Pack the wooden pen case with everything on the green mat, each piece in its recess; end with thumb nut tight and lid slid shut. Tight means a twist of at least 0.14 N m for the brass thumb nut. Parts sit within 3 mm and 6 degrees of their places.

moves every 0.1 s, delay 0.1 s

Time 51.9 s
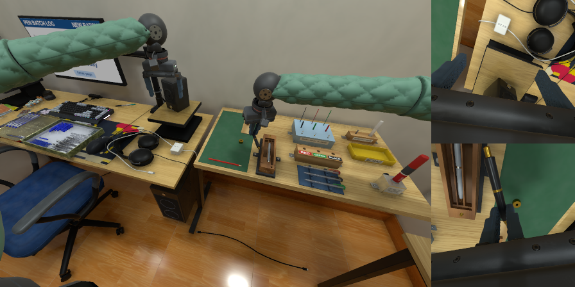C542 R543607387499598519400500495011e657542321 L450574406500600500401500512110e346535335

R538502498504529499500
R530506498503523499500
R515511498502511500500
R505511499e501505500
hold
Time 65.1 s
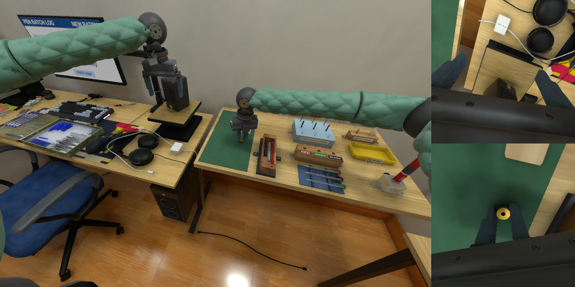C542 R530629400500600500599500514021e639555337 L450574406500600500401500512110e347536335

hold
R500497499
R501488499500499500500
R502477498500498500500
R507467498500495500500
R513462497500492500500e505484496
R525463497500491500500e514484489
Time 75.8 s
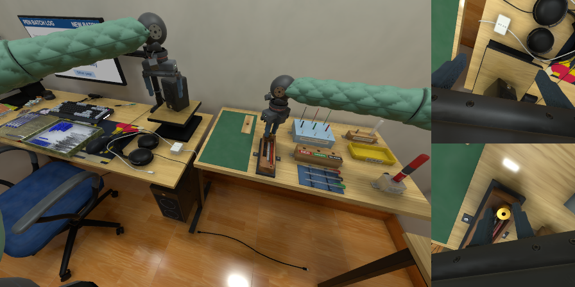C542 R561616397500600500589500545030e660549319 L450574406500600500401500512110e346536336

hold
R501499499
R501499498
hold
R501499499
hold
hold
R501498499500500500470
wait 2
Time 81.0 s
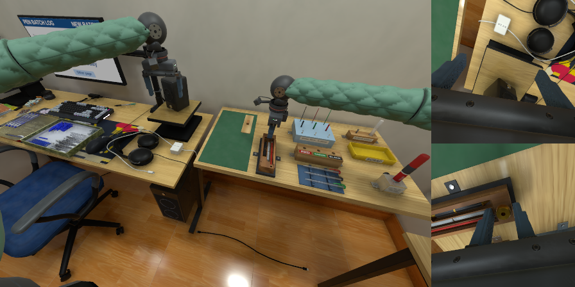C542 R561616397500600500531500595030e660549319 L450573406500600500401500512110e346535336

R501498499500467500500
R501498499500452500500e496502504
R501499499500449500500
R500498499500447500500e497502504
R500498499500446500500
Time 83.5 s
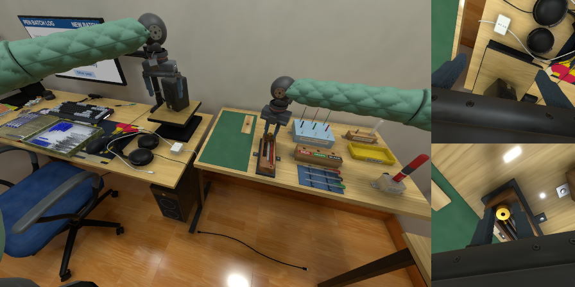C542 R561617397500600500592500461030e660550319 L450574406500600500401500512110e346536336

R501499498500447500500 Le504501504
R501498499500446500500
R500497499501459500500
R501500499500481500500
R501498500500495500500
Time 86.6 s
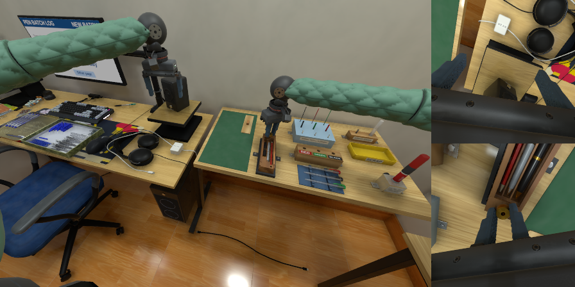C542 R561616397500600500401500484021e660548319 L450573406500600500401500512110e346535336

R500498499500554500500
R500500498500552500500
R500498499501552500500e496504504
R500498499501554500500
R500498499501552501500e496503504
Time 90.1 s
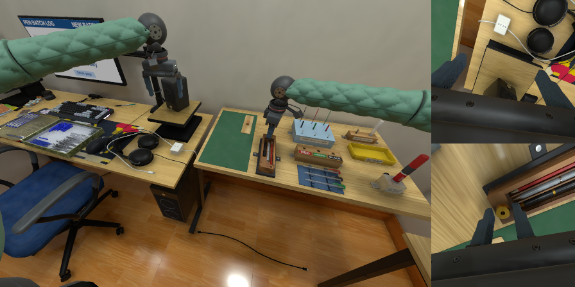C542 R561617397500600500470500405030e660550319 L450574406500600500401500512110e346536336

R500498499500446500500
R500498499501448500500e495502505
R501499499501448500500
R501499499500447500500
R501499499500448500500e495503505
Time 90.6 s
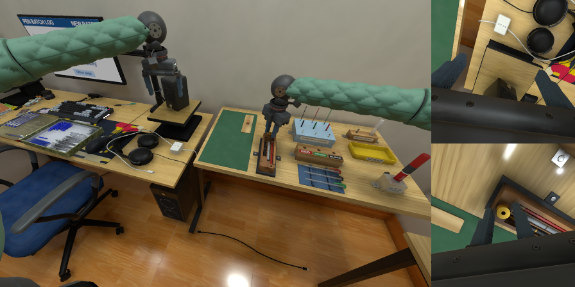C542 R561616397500600500563500422030e660550319 L450573406500600500401500512110e346535335

R500498499500447500500
R500498499500446500500e495502505
R501499499500446500500
R501499499501447500500e496502504
R501498499501451500500
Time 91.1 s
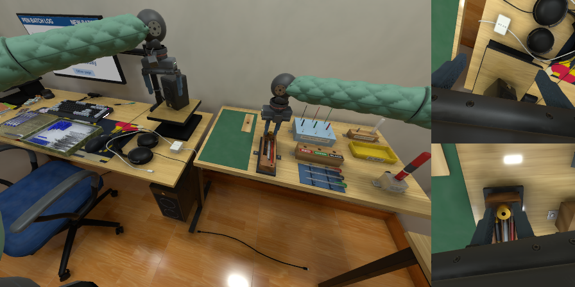C542 R561615397500600500600500510030e660548319 L450571406500600500401500512110e347534335

R501498499500470500500
R500499499500489500500
R500499499
hold
R501498499500500500470
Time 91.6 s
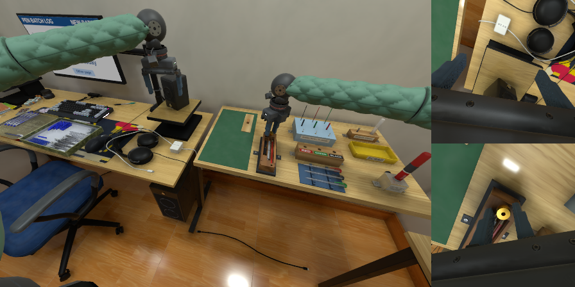C542 R561615397500600500589500545030e660549319 L450572406500600500401500512110e347535335

hold
hold
hold
R500499499500504500500
R500499499500522500500
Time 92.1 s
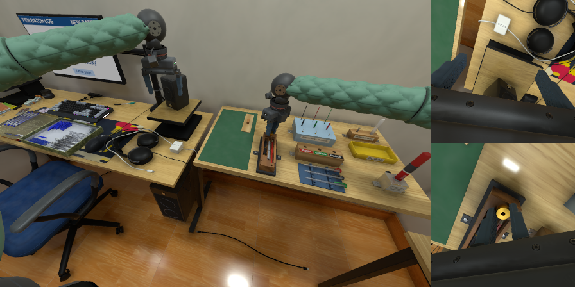C542 R561615397500600500590500543021e660549319 L450572406500600500401500512110e346535336

R500499499500542500500e498503503
R501499498500551500500 Le505502505
R500499498500552500500e496502504
R500500499500553501500
R500499499500554500500e496499504
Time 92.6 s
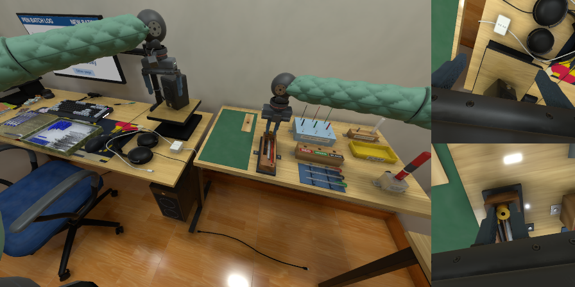C542 R561614397500600500591500458021e660549319 L450571406500600500401500512110e347534335

R500499499500554500500
R500499499500553500500
R500499499500553500500e497503504
R500499499501553501500
R500499499501554501500e496501504
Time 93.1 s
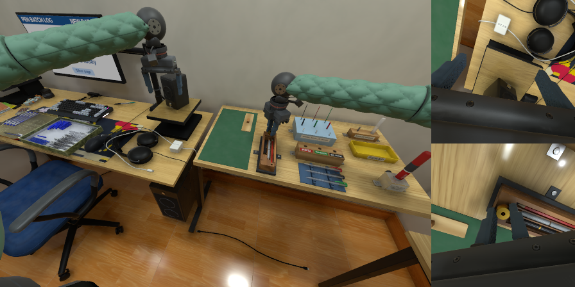C542 R561615397500600500516500401021e660549319 L450572406500600500401500512110e346535335

R500499499500554501500
R500499499500552500500
R500499499500552500500e496502505
R500499499500553501500 Le505499505
R500499499501553501500e497500503
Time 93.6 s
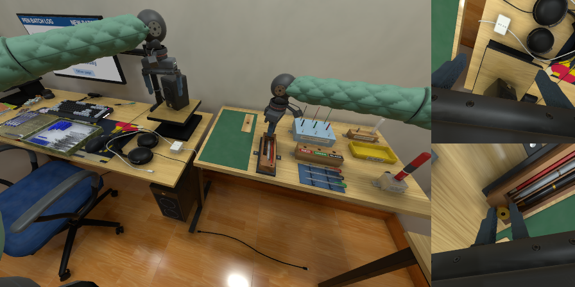C542 R561616397500600500427500432021e660550319 L450572406500600500401500512110e346535335

R500500499500553501500
R500499499500554500500
R500499499500553500500e495502505
R500499499500553500500
R500499499500552500500
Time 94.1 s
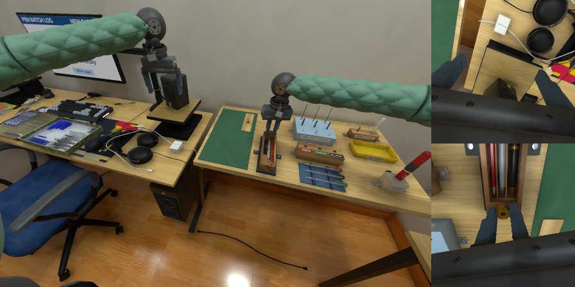C542 R561613397500600500403500523021e660546319 L450570406500600500401500512110e347534336

R500499499500553500500e497503504
R501499499501553501500
R501499499501553501500e496500504
R500499499500552500500
R500499499500553500500
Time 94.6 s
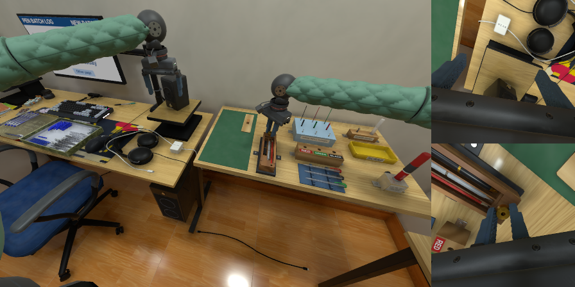C542 R561615397500600500466500594021e660548319 L450572406500600500401500512110e346534336

R500499499500553500500e496501504
R501499499500550500500
R501499499500531500500
hold
hold
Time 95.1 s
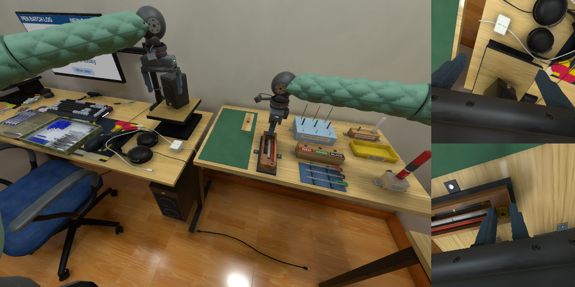C542 R561613397500600500531500595021e660546319 L450570406500600500401500512110e347534336

hold
R500499498500500500510
R500499498500500500509
R501499499
hold
R501498499500488500500
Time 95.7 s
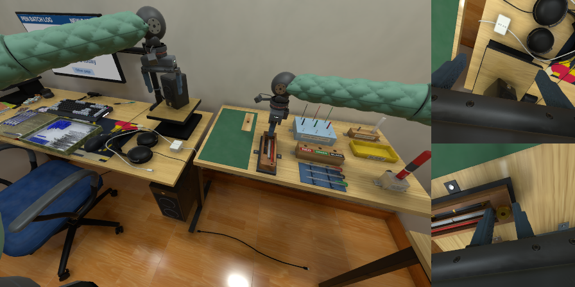C542 R561613397500600500531500595030e660546319 L450570406500600500401500512110e347534335

R500498499500468500500
R500499499500453500500e498504503
R500499499500448500500
R501499499500447500500e496503504
R501499499500446500500
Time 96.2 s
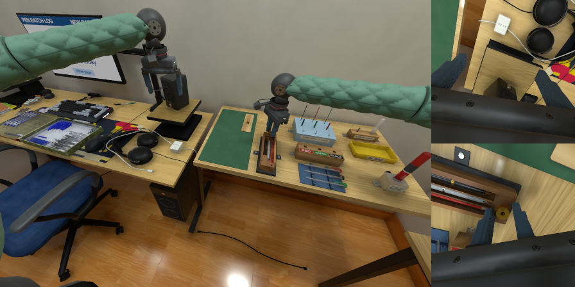C542 R561614397500600500453500588030e660547319 L450570406500600500401500512110e347534336

R500498499500448500500e496503504
R500497499500447500500
R501499499500447500500e498503503
R501499499500447500500
R500499499500448500500
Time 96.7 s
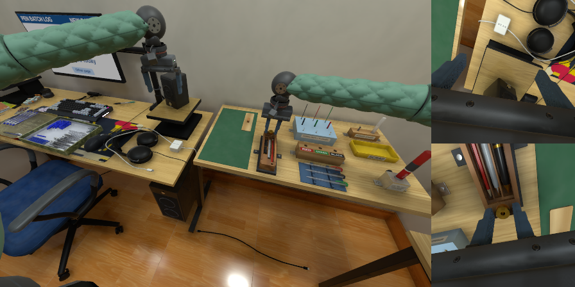C542 R561614397500600500401500511030e660548319 L450571406500600500401500512110e347534335

R500500498500447500500e495504505
R501498499500447500500
R501498499500447500500
R501499499500447500500e495503505
R501499499500448499500
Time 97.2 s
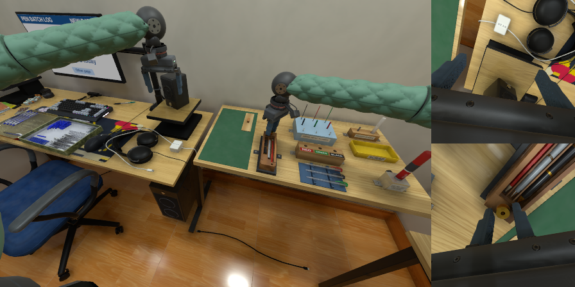C542 R561613397500600500436500423030e660547319 L450570406500600500401500512110e347533335

R500498499500447500500
R500498499500447500500e498503503
R501499499500447500500
R501499499501448500500e496500504
R501500498500448500500
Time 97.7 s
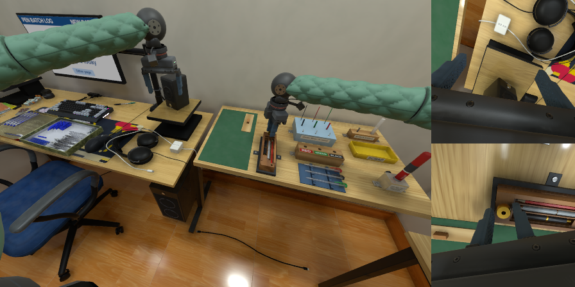C542 R561614397500600500529500404030e660548319 L450571406500600500401500512110e347534336

R500498499500448500500
R500498499500448500500e495504505
R501499499500447500500
R501498499501447500500e497503503
R500498499500447500500 Le504498505
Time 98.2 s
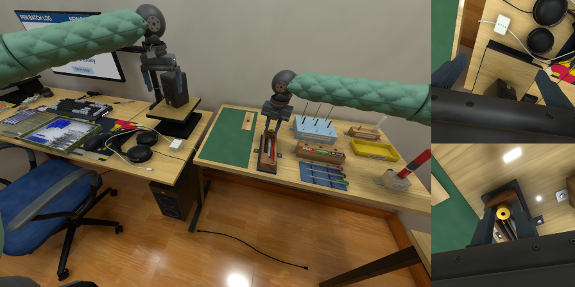C542 R561612397500600500595500470030e660547318 L450568406500600500401500512110e347533335

R501499499500447500500
R500499499500448500500
R501501498500460500500
R501498499500481500500
R501498499
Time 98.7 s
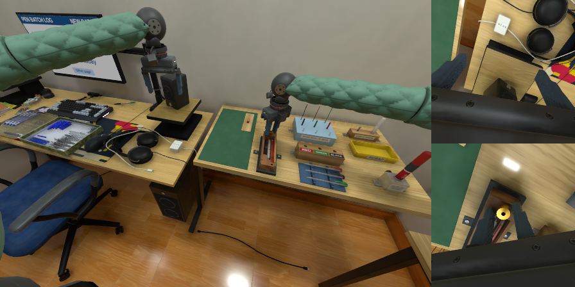C542 R561614397500600500590500544030e660549319 L450571406500600500401500512110e347534336

R500498499
R500498499501500500500
hold
hold
R501499499500500500470
hold
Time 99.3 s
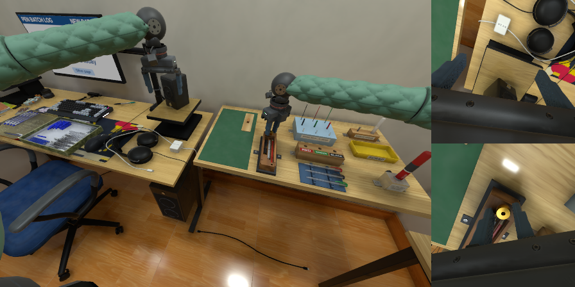C542 R561614397500600500589500545030e660549319 L450571406500600500401500512110e347534336

hold
hold
R500498499500512501500
R500498499500533501500e495502505
R500499499500547500500
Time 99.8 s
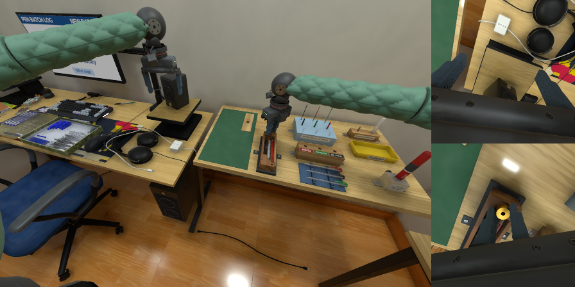C542 R561614397500600500595500532021e660549318 L450571406500600500401500512110e347534336

R500499499500551500500e495502505
R500498499500552501500 Le504501504
R500499499500553501500
R500499499501553500500
R500499499500553500500
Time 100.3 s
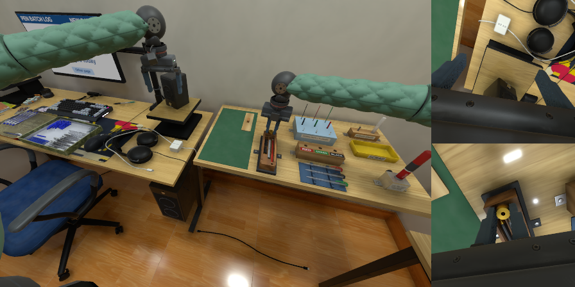C542 R561614397500600500581500441021e660548319 L450570406500600500401500512110e347534335

R500498499500552501500e496502504
R500499499500553501500
R500498499500552500500
R500498499501552500500e496500504
R500499499501552500500
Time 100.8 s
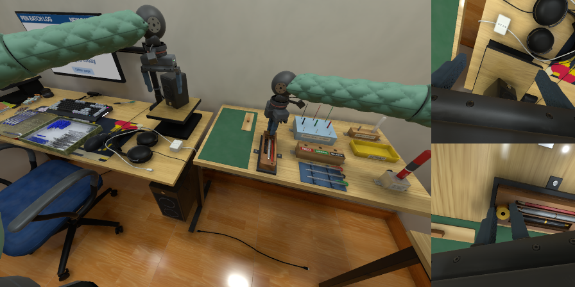C542 R561613397500600500496500400021e660547319 L450569406500600500401500512110e347533335

R500499499500552501500
R500498499500553501500e497502504
R500498499500553500500
R500499499500552500500
R500500498500552501500e497504503
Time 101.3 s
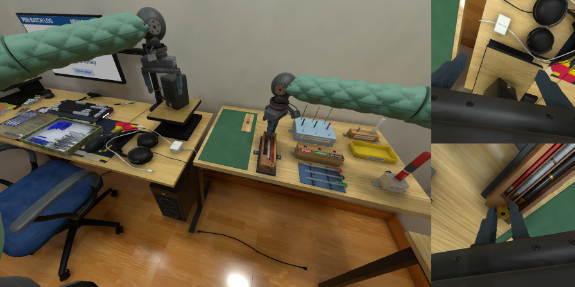C542 R561615397501600500415500447021e660549319 L450571406500600500401500512110e346534335

R501499499501553500500
R501498499501552500500e497500503
R500498499500541500500
R500498499500520501500
hold
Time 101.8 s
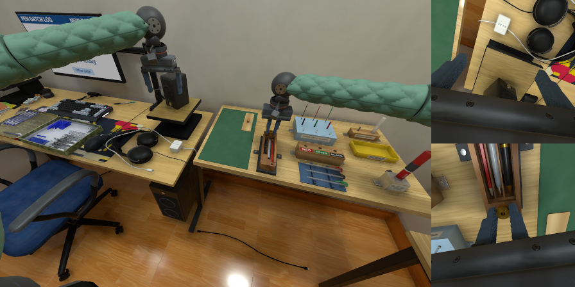C542 R561614397500600500404500528019e660547319 L450570406500600500401500512110e347533335

hold
hold
hold
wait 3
R500498499500520500500
R500498499500536500500
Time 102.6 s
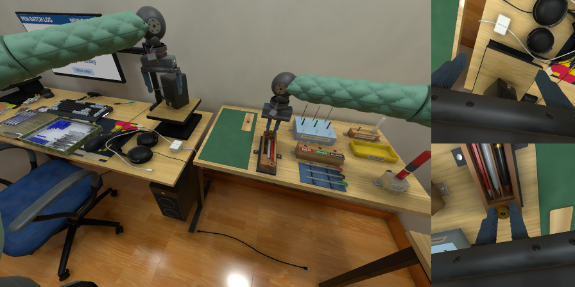C542 R561614397500600500408500538019e660547319 L450570406500600500401500512110e347533335

R500498499500529500500e495501505
R500498499
hold
hold
R500498499501520500500
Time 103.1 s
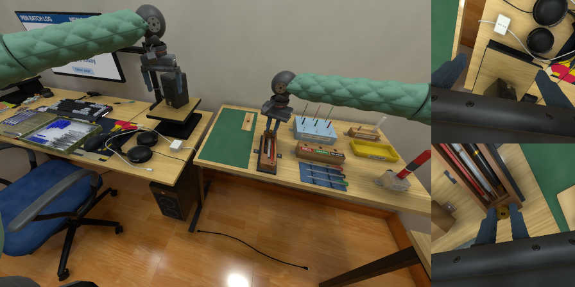C542 R561613397500600500420500560020e660546319 L450569406500600500401500512110e347533335

R500498499501537500500
R500498499500528501500
hold
hold
hold
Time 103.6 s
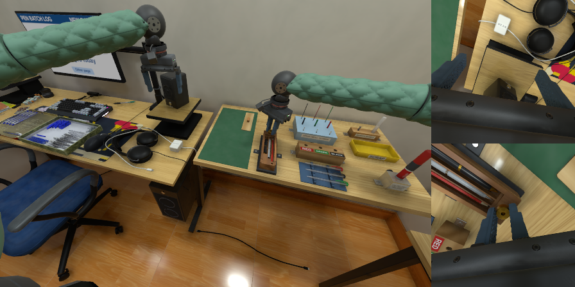C542 R561613397500600500446500584020e660547319 L450569406500600500401500512110e347533335

R500498499500519500500e495499505
R500498499500535500500
R500498499501527500500
R500499499501511500500
hold
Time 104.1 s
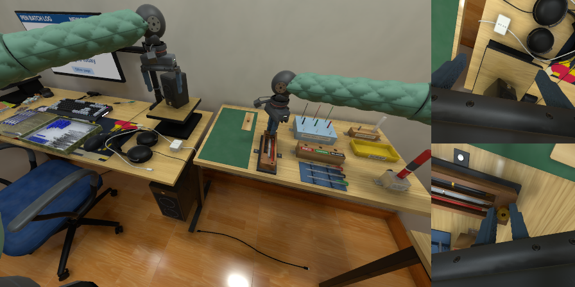C542 R561612397500600500477500597020e660546319 L450569406500600500401500512110e347533335

hold
R500498499500520500500
R500498499500536501500
R501498499500528501500
R501498499500511500500
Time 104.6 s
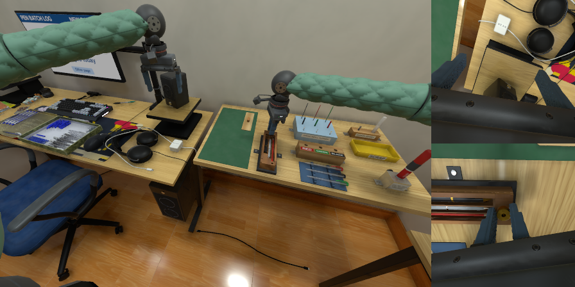C542 R561612397500600500510500599021e660547318 L450569406500600500401500512110e347533335

hold
hold
R501499499500500500510
hold
hold
hold
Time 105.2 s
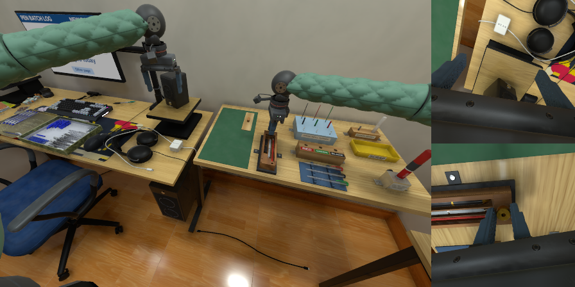C542 R561612397500600500513500599030e660547319 L450569406500600500401500512110e347533335

R501498499500496500500e496499504
R500498499500478500500e496500504
R500498499500459500500
R500499499500450500500e497504504
R501499499500447500500
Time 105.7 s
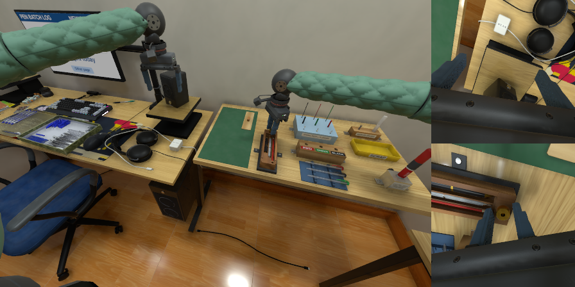C542 R561612397500600500463500593030e660546319 L450569406500600500401500512110e347533335

R501498499500447500500
R501500498500448500500e496504504
R500499499500447500500
R500498499500448500500e497503504
R500498499500447500500 Le505499505
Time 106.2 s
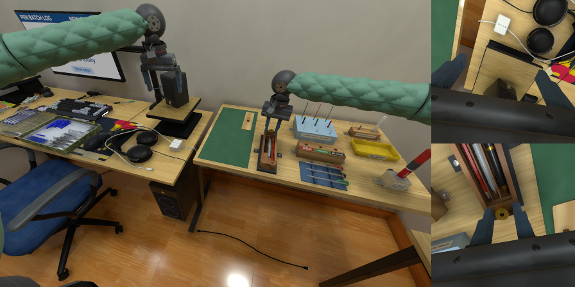C542 R561613397500600500402500521030e660547319 L450570406500600500401500512110e347533335

R501499499500447500500e496503504
R501501498500447500500
R501496500501447500500e497501503
R501498499500447500500e497502504
R500499499500446500500 Le504501505
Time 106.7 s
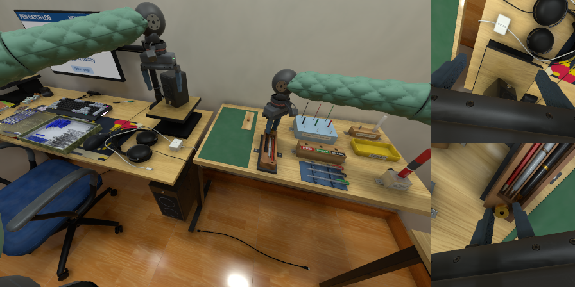C542 R561612397500600500429500430030e660547318 L450569406500600500401500512110e347533335

R500499499500447500500e495503505
R501501498500450499500 Le505506505
R501496500501470500500
R500497499500488500500
R501500498500498500500
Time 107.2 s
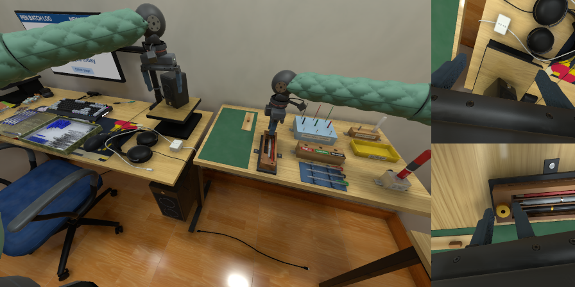C542 R561612397500600500488500401030e660547319 L450569406500600500401500512110e347533336

hold
R500499499500500500469
R500499499500500500500
hold
hold
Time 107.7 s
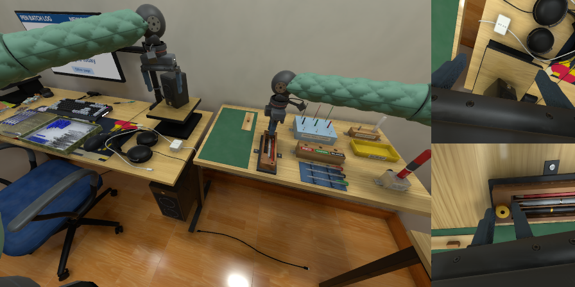C542 R561612397500600500488500401021e660547319 L450569406500600500401500512110e347533335

hold
hold
R501498499500503500500
R501498499500520500500
R501498499500534500500
R500498499500525500500
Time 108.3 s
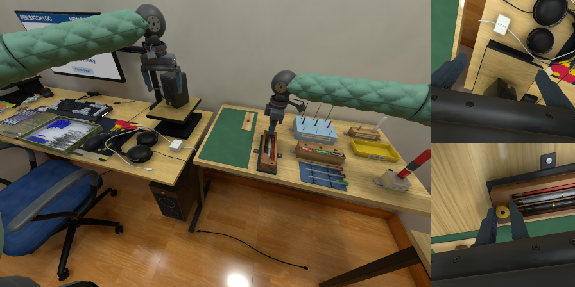C542 R561612397500600500463500407020e660547319 L450569406500600500401500512110e347533335

R500498499500510500500
hold
hold
R500498498501521500500
R500498498501537500500e497501503
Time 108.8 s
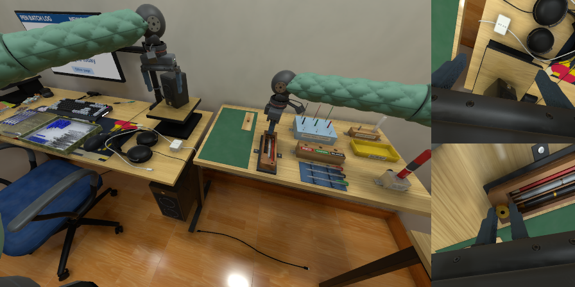C542 R561612397500600500446500416021e660547319 L450569406500600500401500512110e347533335

R501499498500529501500
R500499498
hold
hold
R500498498500520500500
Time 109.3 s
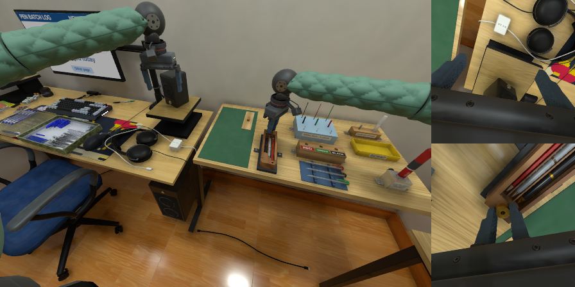C542 R561611397500600500427500432020e660546318 L450568406500600500401500512110e347533335

R500498498500536500500
R500499498500528500500
hold
hold
R500499499
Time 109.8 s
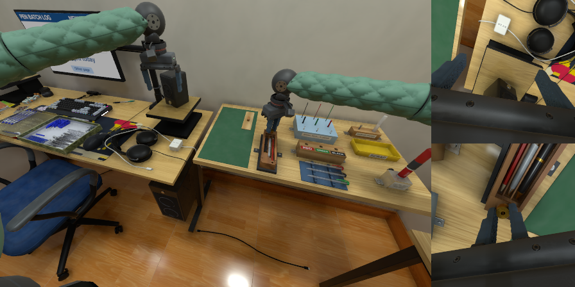C542 R561611397500600500408501460019e660547319 L450568406500600500401500512110e347533335

R500499499500501500512
hold
hold
hold
R501496499e497499503
R501487499e497494503
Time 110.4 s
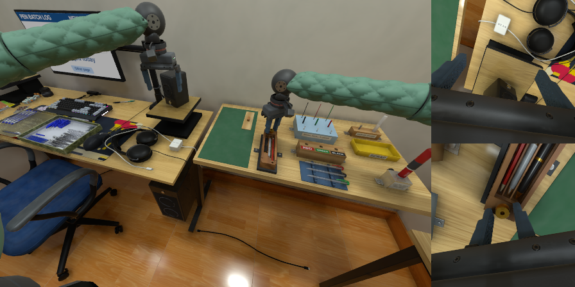C542 R561611397500600500408501461031e660546319 L450568406500600500401500512110e347532336

R499477502500501501500e495492505
R493478514500507501500
R488487528500514500500
R484492536500517500500
R483495538500518500500
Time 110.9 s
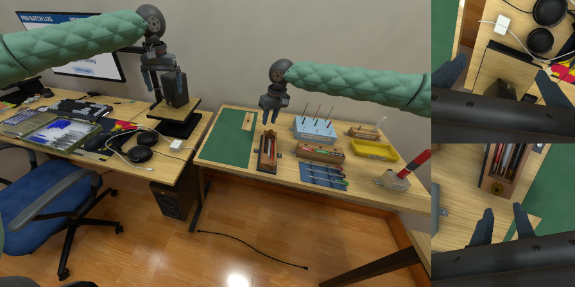C542 R556604408500600500403500477031e653543326 L450569406500600500401500512110e347533336

R484498536500517500500e468500527
R484498537501518500500e466500527
R485500536501517500500e466503526
R485503536501517500500
R486509535501517500500
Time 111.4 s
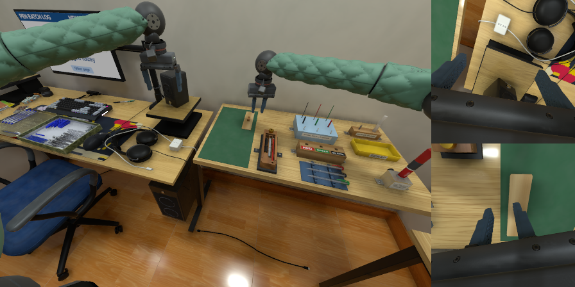C542 R547604428500600500400500510031e637542338 L450568406500600500401500512110e347533335

R489514530501516500500
R493516519500512500500
R497514507501507500500
R500508501501504500500
hold
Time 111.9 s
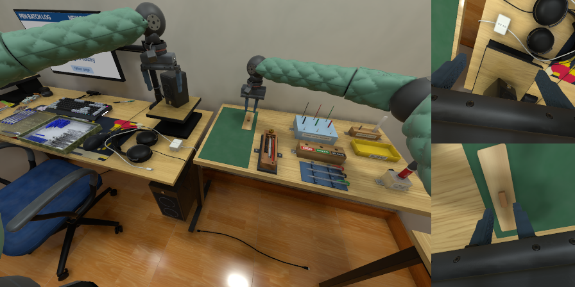C542 R544611437500600500404500529031e629547343 L450568406500600500401500512110e347533335

hold
R500499499
hold
hold
hold
R502499498
